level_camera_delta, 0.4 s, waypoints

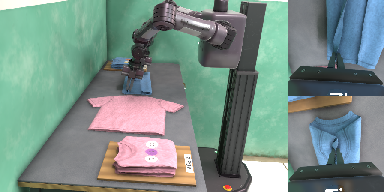R -15 512 1669, -21 98 0, 98 21 -2, 4. L -64 515 1411, -21 98 0, 98 21 -3, 5. Base. Camera 1317, 1 37 93, 100 -3 0

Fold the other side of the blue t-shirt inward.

R497501500500500500502 L500500500500499500502 B500500500
